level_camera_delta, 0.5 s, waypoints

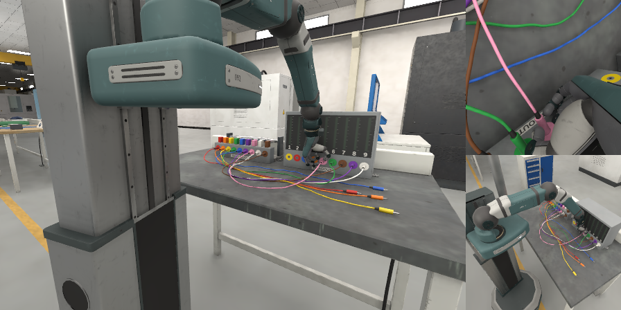R 382 215 892, 74 67 1, -60 65 47, 12, tips 18 28 106, 18 66 107, 7 44 72. Base. Camera 260, 0 20 98, 100 0 0

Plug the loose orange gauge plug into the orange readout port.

R475480489500500500499t500500500i500500500m500501501 B500500500
